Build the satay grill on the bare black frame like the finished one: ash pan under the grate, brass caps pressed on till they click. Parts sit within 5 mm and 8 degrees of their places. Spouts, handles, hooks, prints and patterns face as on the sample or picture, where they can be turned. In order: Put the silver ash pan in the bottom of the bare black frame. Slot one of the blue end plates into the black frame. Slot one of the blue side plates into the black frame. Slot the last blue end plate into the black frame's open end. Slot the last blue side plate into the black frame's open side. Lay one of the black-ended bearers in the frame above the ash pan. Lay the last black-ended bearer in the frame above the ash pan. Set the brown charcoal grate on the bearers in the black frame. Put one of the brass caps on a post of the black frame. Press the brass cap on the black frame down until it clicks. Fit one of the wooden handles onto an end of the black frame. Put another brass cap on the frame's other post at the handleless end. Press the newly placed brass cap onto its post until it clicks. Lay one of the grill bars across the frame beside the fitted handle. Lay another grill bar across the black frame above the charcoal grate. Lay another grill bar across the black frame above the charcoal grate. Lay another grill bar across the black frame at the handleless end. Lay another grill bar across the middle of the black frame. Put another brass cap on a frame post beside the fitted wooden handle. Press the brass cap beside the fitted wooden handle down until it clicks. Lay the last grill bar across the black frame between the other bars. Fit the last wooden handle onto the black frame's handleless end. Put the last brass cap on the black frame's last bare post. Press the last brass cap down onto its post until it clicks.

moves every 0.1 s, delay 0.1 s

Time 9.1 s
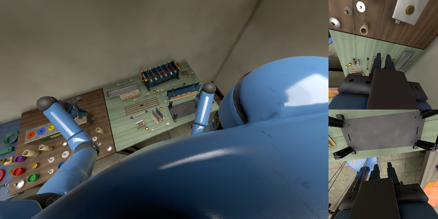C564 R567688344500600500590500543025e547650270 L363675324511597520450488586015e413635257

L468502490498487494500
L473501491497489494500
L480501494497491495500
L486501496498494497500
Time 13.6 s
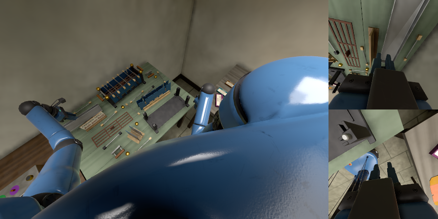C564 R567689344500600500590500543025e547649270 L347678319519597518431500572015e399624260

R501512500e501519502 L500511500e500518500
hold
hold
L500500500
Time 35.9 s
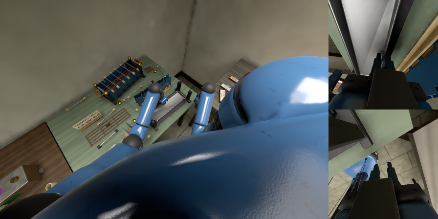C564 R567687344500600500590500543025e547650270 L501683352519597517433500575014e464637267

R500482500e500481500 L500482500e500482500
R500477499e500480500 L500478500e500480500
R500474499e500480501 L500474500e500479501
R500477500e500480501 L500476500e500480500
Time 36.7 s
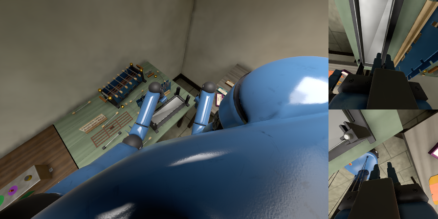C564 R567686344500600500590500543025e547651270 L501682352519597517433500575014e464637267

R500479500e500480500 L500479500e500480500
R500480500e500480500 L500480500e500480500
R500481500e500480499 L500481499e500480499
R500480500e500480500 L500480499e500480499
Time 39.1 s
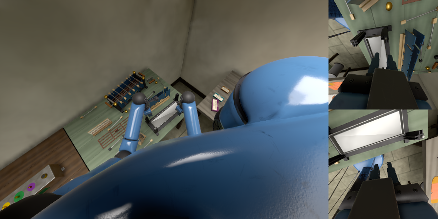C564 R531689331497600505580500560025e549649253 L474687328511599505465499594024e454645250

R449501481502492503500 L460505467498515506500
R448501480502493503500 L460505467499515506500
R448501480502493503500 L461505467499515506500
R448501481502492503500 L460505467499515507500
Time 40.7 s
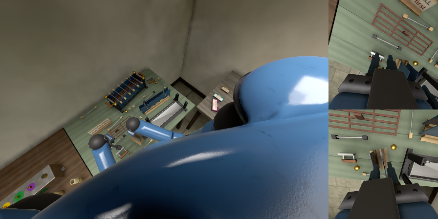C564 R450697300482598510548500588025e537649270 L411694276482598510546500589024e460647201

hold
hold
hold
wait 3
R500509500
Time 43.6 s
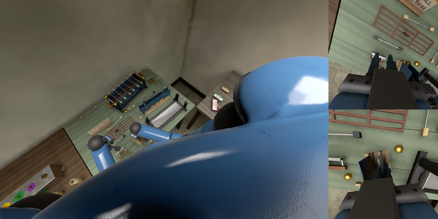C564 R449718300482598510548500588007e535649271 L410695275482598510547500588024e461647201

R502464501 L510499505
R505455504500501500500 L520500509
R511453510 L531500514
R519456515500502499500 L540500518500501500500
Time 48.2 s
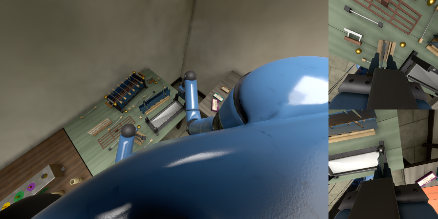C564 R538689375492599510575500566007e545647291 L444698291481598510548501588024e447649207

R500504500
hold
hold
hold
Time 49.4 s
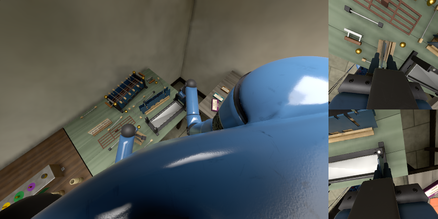C564 R539705374487598515575500566007e546648285 L444698291481598510548501588024e447649207

R500522500
R500515500500500500510
R500508500500500500508
hold
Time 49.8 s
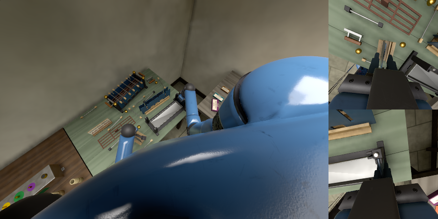C564 R539714374486598515575500566007e546648286 L444698291481598510548501588024e447649207

hold
hold
hold
hold
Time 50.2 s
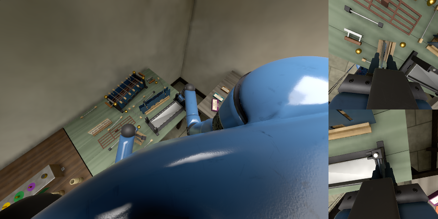C564 R539715374487598515575500566015e546648286 L444698291481598510548501588024e447649207

hold
R500488499
R500476499
R500464500
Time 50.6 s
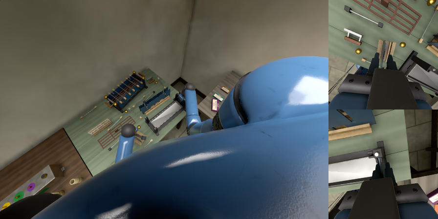C564 R539711374487598516575500566015e546648285 L444698291481598510548501588024e447649206

R498457500500501500510
R492463501499506500500
R485475502498512499500
R480485503498515499500
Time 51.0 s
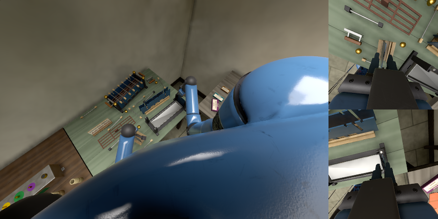C564 R536695374488598516579500561015e546648286 L444698291481598510548501588024e447649207

R478492503498517499500
R478496502498518499500
R479498502498517499500
R478499502498517500500
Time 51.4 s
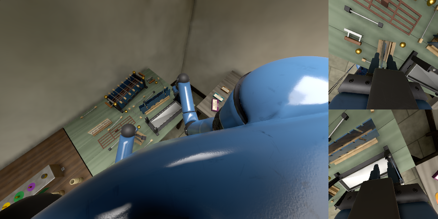C564 R527692375494599515592500538025e543647288 L444698291481598510548501588024e447649206

R478499502497518500500
R478499502497518500500
R478499503498517500500
R478500502498517500500
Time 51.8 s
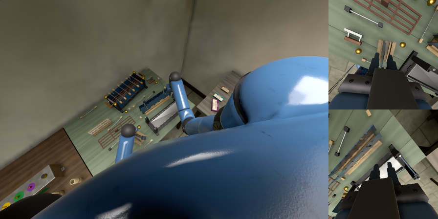C564 R517691377498599513599500512025e539646293 L444698291481598510548501588024e447649207

R477500502498518500500
R477500502498518500500
R478499502498517501500
R478500502498517501500
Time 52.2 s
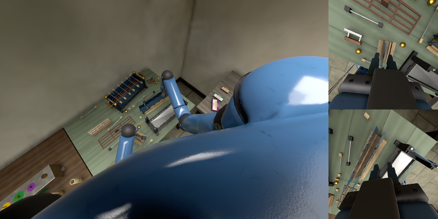C564 R507691378502600510599500485025e535644297 L444698291481598510548501588024e447649207

R477501502498518501500
R478501502498518501500
R478501502498517501500
R477502502498517501500
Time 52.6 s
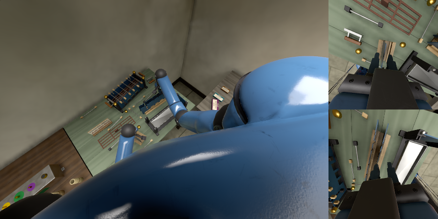C564 R497692378503600506591500459025e530641302 L444698291481598510548501588024e447649207

R477503502498517502500
R477504502498517502500
R477505502498517502500
R480506502499516502500
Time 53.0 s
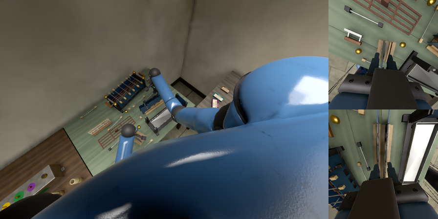C564 R487694379502600502577500436025e525638307 L444698291481598510548501588024e447649207

R483508502499514501500
R488509501499509501500
R493509500500505501500
R497506500
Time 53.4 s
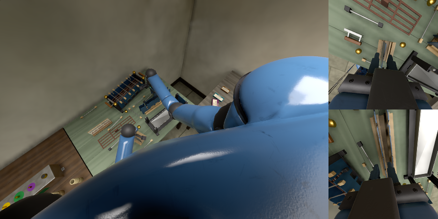C564 R480698380500600500564500424025e521634311 L445698291481598510548501588024e447649206

R499502500
hold
hold
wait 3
R500509499
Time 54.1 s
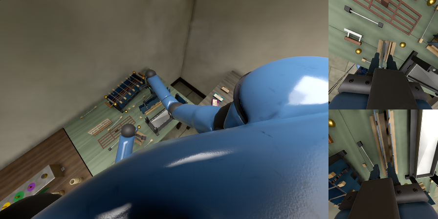C564 R479699380500600501564501423025e520634311 L444698291481598510548501588024e447649207

R500519499499501500500
R500524500
R500526501
R500527500
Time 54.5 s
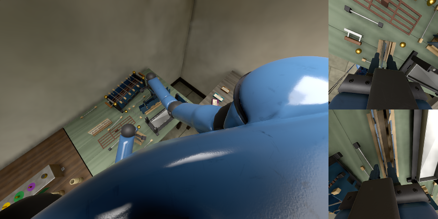C564 R479707380500600499563500422025e519633313 L444698291481598510548501588024e447649207

R500526500
R500521499
R500514500
R500507500
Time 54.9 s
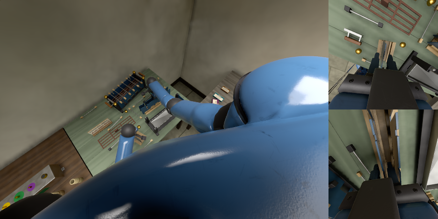C564 R479718380500600500563500422025e518630316 L444698291481598510548501588024e447649206

R500502500
hold
R500499500500500500475
hold
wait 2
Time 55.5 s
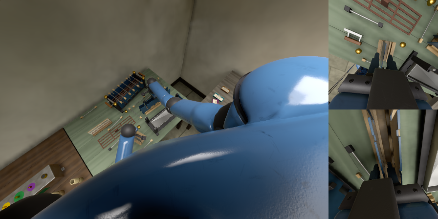C564 R479719380500600500563500422023e517630317 L444698291481598510548501588024e447649207

hold
hold
hold
hold
R500488500
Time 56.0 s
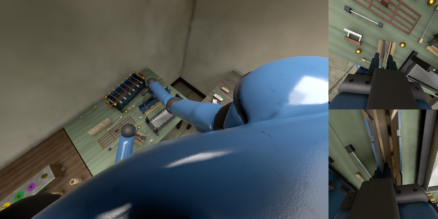C564 R479719380500600500563500423007e517630317 L444698291481598510548501588024e447649207

R500475499
R500460499
R500449496
R499446490
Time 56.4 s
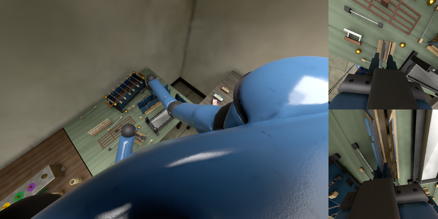C564 R479706379500600500563500422007e519633312 L444698291481598510548501588024e447649206

R499450482500499500500
R503458471
R509467461499499501500
R521480458498498501500
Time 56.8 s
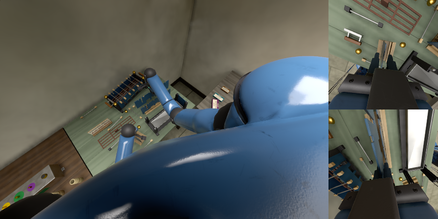C564 R480686370499600500564501423007e523638304 L445698291481598510548501588024e447649206

R533491461498498501500
R539497471
R537499482499499500500
R523505492499499500500
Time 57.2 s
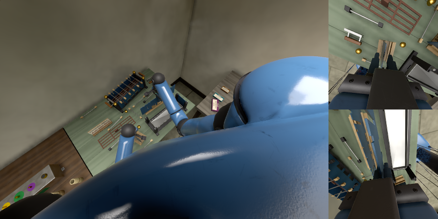C564 R494682355498600499565501424007e532646291 L444698291481598510548500588024e447649207

R508511498
R501509500
hold
hold
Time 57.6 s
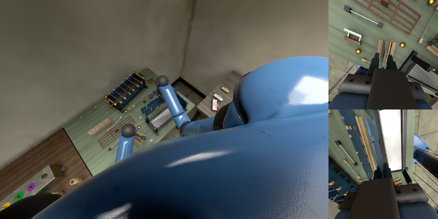C564 R498686354498600498566500425007e536647287 L445698291481598510548501588024e447649206

hold
hold
hold
hold
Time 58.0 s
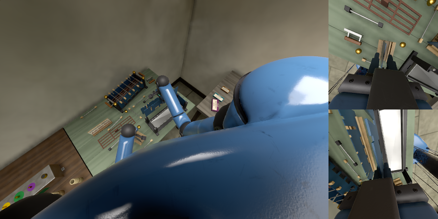C564 R498685354498600498566500425007e536647287 L444698291481598510548501588024e447649207

hold
R500501501
R501503501
R501503501
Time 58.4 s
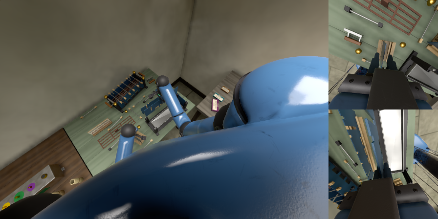C564 R499686354498600498566500425007e536647287 L445698291481598510548501588024e447649206

R500502500
R500502499
R500502499
R502502501
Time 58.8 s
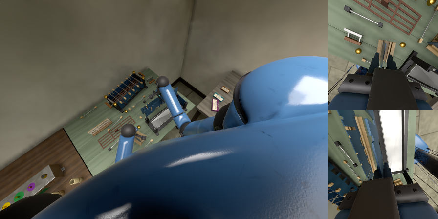C564 R499688354498600498566500425007e536647287 L444698291481598510548501588024e447649206

R503502502
R502502501
R501501500
R501501500
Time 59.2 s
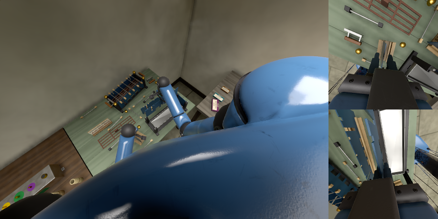C564 R499689355497600498566500425007e536647287 L444698291481598510548501588024e447649207

R501502500
R500504500
R500504500
R500503499
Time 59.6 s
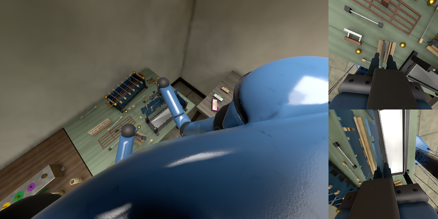C564 R499691355498600498566500425007e536647286 L444698291481598510548501588024e447649207

hold
hold
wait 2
R499505500501500499500
R499513500502500498500 L500501500
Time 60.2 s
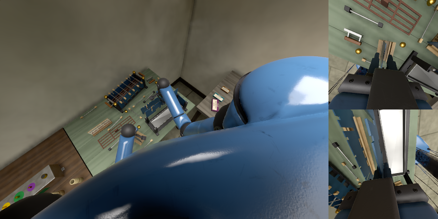C564 R499692355498600498566500425007e537648286 L444698291481598510548501588024e447649206

R499519499 L500509499500500499500
R500521499 L500518498
R500523499 L500524499
R500525500 L500526500501500500500
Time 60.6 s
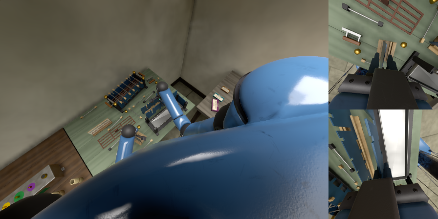C564 R499700354499600500566500425007e537648285 L444702291482598510548500588024e447649206

R500525500 L500527499
R500523500 L500526499
R500518500 L500521499
R500512500 L500514500
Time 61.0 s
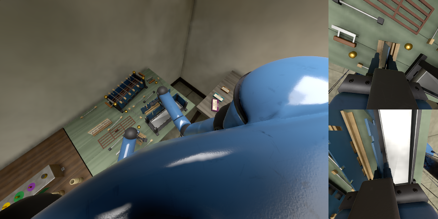C564 R499711354499600499566500425007e537648284 L444714291482598510548500588024e447649206

R500505500 L500507500
hold
hold
R500500499500500500510 L500499500500500500476
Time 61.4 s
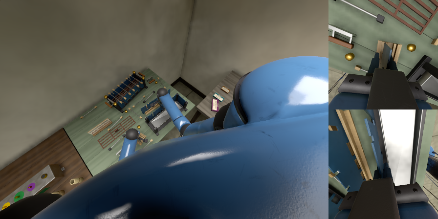C564 R499715355500600500566500425007e537648285 L444718291482598510548500588024e447649206

R500500499500500500508
hold
hold
hold
hold
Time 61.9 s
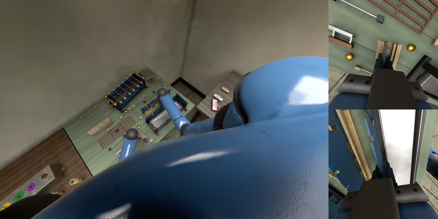C564 R499715354500600500566500425015e537648285 L444718291482598510548500588007e447649206

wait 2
R500491500 L500489500
R500480500500500500509 L501477501
R500469500 L507466505500502500500
R499463501 L513460510499504499500
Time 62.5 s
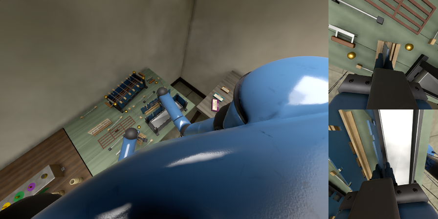C564 R499711354500600500566500425015e537648284 L445713291482598511548500588007e447649206

R495463507500501500500 L521460518499507499500
R489469516 L527463524499509498500
R482484526499501500500 L531467527498510498500
R476497532499502500500 L532470528498510498500
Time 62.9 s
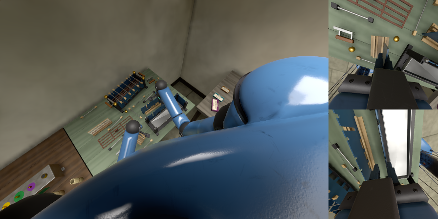C564 R496695358499600500566501425024e534647289 L453696299484598511557499582007e447650215

R477504531500502500500 L533472529498511498500
R482507525501502500500 L533474528498511498500
R489508515 L530483525499510499500
R495508507 L525493520499508499500
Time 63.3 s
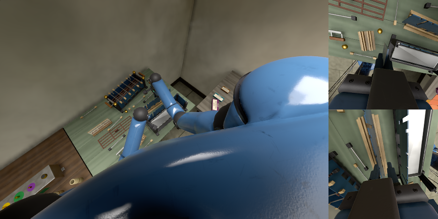C564 R487696370500600500563500423024e527641301 L468684311489599510569500572007e452649231

R498505502 L515504511499505499500
L505510503
L500508500
L499503499
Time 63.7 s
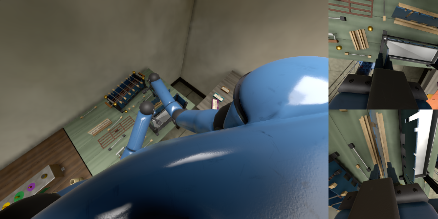C564 R485699373500600500563500422024e525640303 L474684317490599510575501566007e454648238

hold
hold
hold
hold
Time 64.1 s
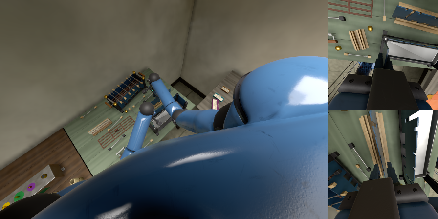C564 R485699373500600500563500422024e526640303 L475685317491599510575500566007e455648238

hold
hold
L499500500
L499503501
L499504501
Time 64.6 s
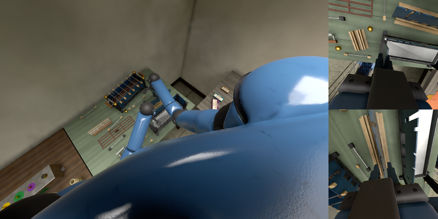C564 R485699373500600500563500422024e525640303 L474686317491599510575500566007e455648238

L500503500
L500503499
L500503499
L499503500
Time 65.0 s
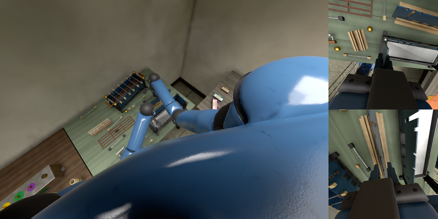C564 R485699373500600500563500422024e525640303 L474688317490599510575501566007e454648238

L498502502
L498502503
L499503502
L500504500
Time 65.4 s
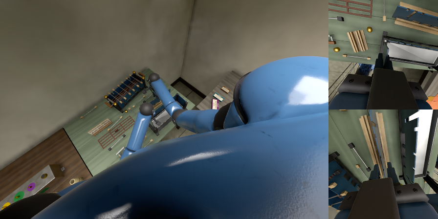C564 R485699373500600500563500422024e525640303 L474689318491599510575501566007e454648238

L500504500
L500504499
hold
hold
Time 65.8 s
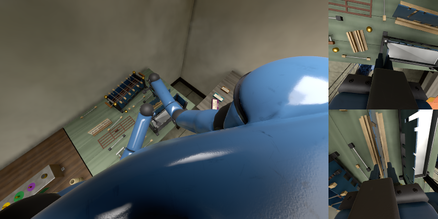C564 R485699373500600500563500422024e525640303 L474691317490599510575501566007e454648237

L501499500
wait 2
L501501499503500502500
R500501500 L501504498505500503500
R501509500 L501512498504500503500
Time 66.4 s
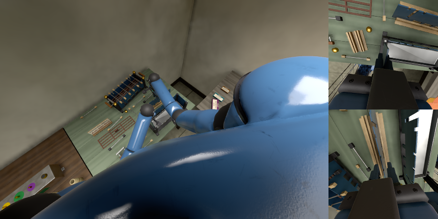C564 R485699373500600500563500422024e525640303 L474691317489599512575500566007e454649236

R501517500500500499500 L501520499502500502500
R501523500 L501526499501500501500
R500526500 L500529500
R500528500 L500531500
